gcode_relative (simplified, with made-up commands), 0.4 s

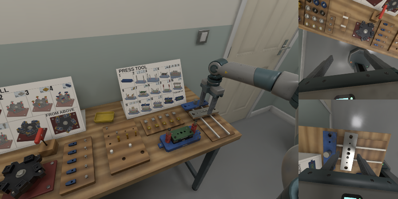R 574 -586 885, 0 0 -100, -100 9 0, 71. L 391 401 1126, 0 0 -100, 41 -91 0, 128. Base. Camera 134 -34 1421, 73 -31 -61, -39 -92 0

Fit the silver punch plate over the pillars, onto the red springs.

T1 G91 G1 X0.1 Y0.2 Z-22.7 A-0.1 B-0.2 C-0.2 S71.3
